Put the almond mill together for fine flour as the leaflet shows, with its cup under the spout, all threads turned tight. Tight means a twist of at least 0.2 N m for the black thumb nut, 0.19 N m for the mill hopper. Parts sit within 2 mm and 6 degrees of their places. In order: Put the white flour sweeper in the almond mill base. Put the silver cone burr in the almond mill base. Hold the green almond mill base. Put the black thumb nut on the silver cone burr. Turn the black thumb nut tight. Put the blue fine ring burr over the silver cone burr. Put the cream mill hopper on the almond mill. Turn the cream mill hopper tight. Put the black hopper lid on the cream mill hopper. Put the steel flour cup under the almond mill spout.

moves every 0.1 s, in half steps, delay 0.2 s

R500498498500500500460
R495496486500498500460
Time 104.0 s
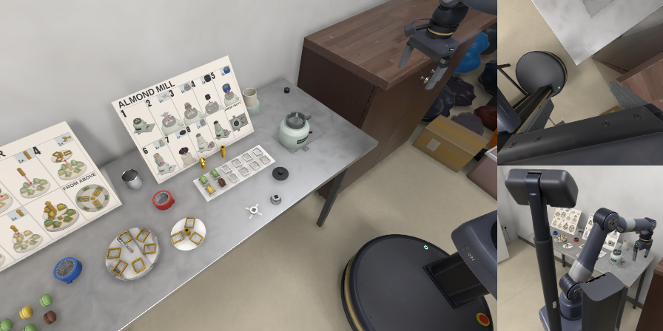C552 R626619427500600500467500594110e654537350

R489492467500496500460
R480500444500494500460
R470514423500490500460
R465524411500486500460
R464526407500486500500
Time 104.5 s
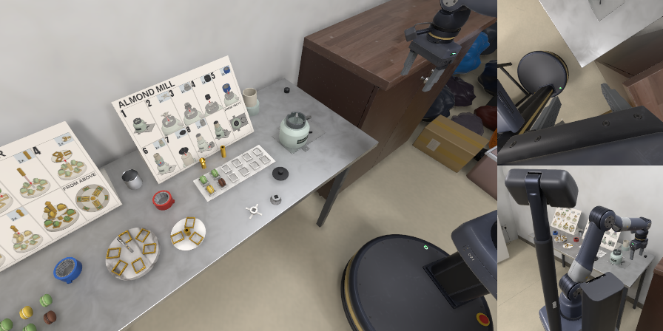C552 R623620418500600500463500593075e654534345

R464528405500486500500
R464530405500486500500
R464530407500486500500
R464528407498486500500
R464528407498486500500
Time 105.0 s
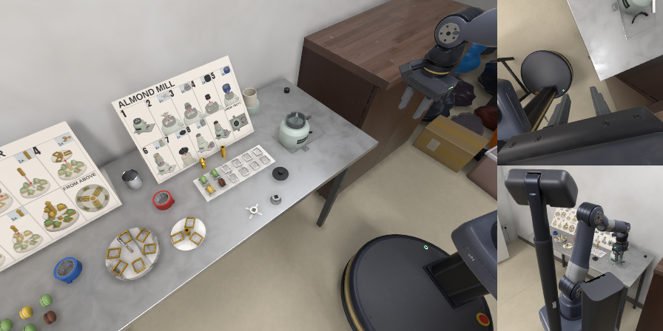C552 R613628392500600501451500587040e654529331

R464530407500486502500
R464530407500486502500
R464530405498484500500
R464532407498484500500
R464532407498486500500
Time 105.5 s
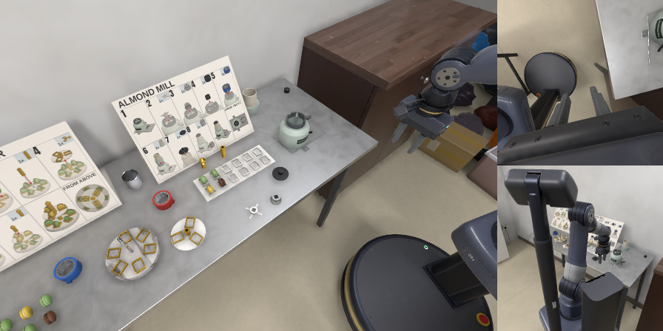C552 R603636367500600501440499580040e654527322

R462530407500486500500
R462530405500486500500
R464530407498486502500
R464532405498486502500
R462532407498486500500
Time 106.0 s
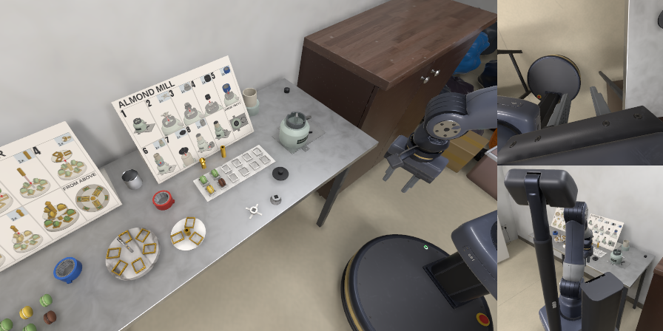C552 R593644342500600501429500571040e649527317

R462532407498486500500
R462532407498486500500
R462530407498486500500
R462530405498486500500
R462532407498486502500
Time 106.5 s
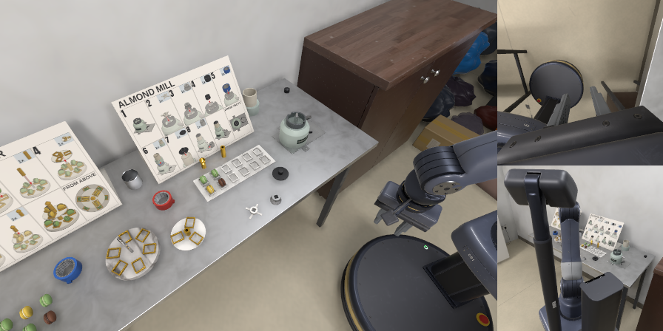C552 R583653316501600501420500561040e639529311

R465530413498486502500
R468524425500488500500
R479516450500492500500
hold
R498500498
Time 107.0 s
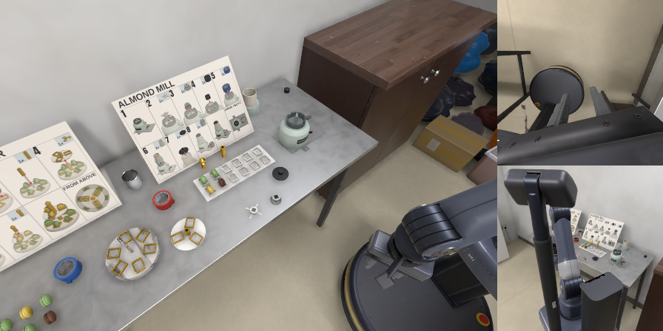C552 R574661293501600501414500550040e626535301

hold
hold
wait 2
R502498502
hold
hold
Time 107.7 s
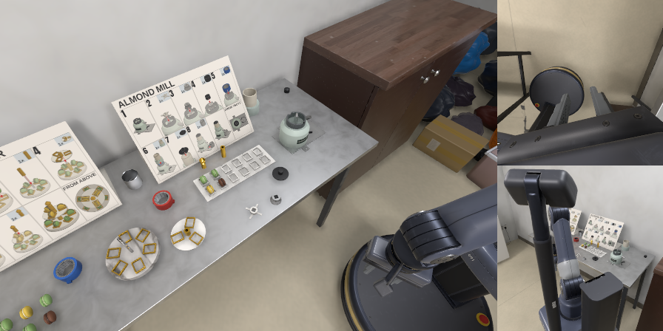C552 R574661292500600501413500550040e625536300

R500500502
R500494502
R500480502e502482502
R502464500e502464500
R502452500e502454502
R500450500e504454502
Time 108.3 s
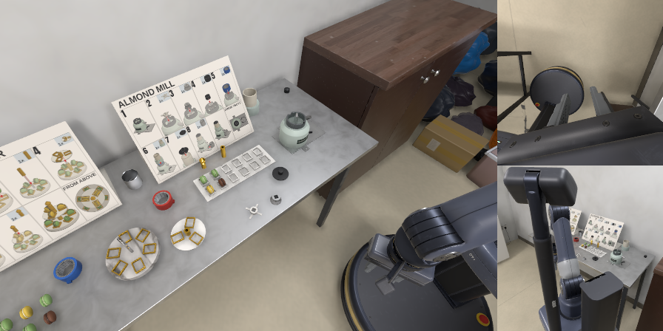C552 R574658293500600501413500550040e626534300

R500454502e502456502
R502460502e498460500
R502470500e492464499
R500484500e492478499
hold
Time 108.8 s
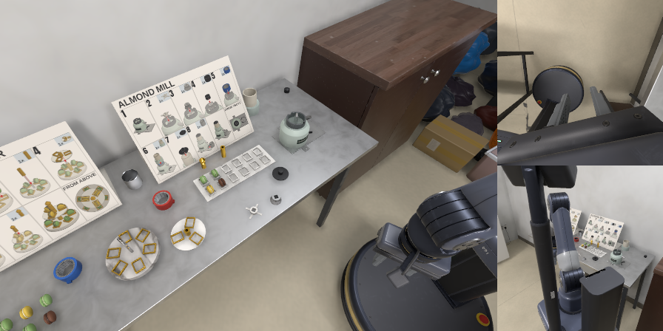C552 R574646293500600501413500550040e626522300

hold
hold
hold
hold
B505501495
B514502485
